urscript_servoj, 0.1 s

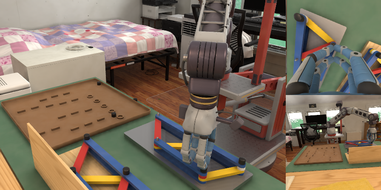R joints -36 58 50 0 71 14, 922 443 77, 0 1 -100, 93 37 0, 0, tips 18 -5 147, 18 8 147, -18 7 146, -18 -5 146. Torso joints 291. Base. Camera 1381 802 508, -57 -71 -42, -78 62 1
servoj([-0.6276, 1.0186, 0.8794, 0.0086, 1.2397, 0.2454])
rq_move(255)
set_thumb([0.018, -0.005, 0.147])
set_index([0.018, 0.008, 0.147])
set_middle([-0.018, 0.007, 0.146])
set_ring([-0.018, -0.005, 0.146])
set_torso([0.291])
set_base([0.000, 0.000, 0.0000])

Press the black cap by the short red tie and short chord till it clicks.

servoj([-0.6283, 1.0249, 0.8817, 0.0058, 1.2347, 0.2471])
set_thumb([0.018, 0.003, 0.143])
set_index([0.018, -0.003, 0.143])
set_middle([-0.018, -0.001, 0.143])
set_ring([-0.018, 0.004, 0.142])
